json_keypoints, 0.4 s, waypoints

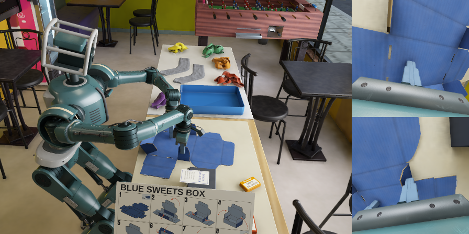R 524 -57 69, 1 4 -100, -7 -100 -4, 0. L 448 108 27, 5 -36 -93, -9 -93 35, 0. Base. Camera 625 -1172 964, -10 84 -54, 99 14 3
{"right": {"points": [522.8, -61.5, 189.4, 524.3, -46.9, 69.9, 523.0, -66.8, 69.1]}, "left": {"points": [441.9, 150.9, 139.4, 447.5, 98.9, 31.0, 449.4, 117.5, 24.0]}, "base": [0.0, 0.0, 0.000]}

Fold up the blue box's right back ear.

{"right": {"points": [537.7, -29.6, 152.5, 539.3, -10.5, 33.6, 537.9, -30.7, 32.1]}, "left": {"points": [443.8, 150.1, 125.2, 448.9, 98.9, 16.3, 450.8, 118.1, 9.3]}, "base": [-0.1, -0.1, 0.000]}
